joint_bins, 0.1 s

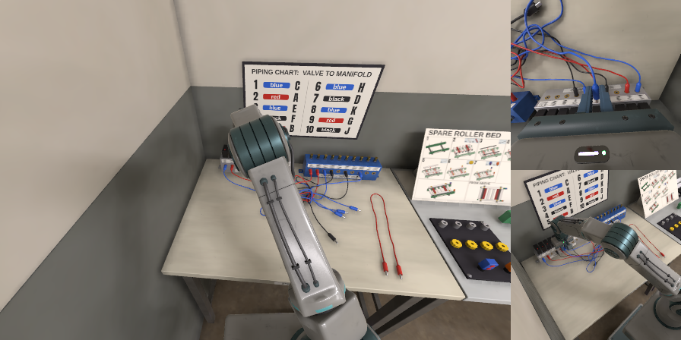R joints -30 46 -25 76 17 52 10, 693 157 133, 19 -2 -98, 11 99 0, 12. Torso joints 507. Base. Camera 7 148 706, 75 -2 -66, -2 -100 0

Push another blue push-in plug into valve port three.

128 140 129 112 129 133 133 0 128 128 128 128
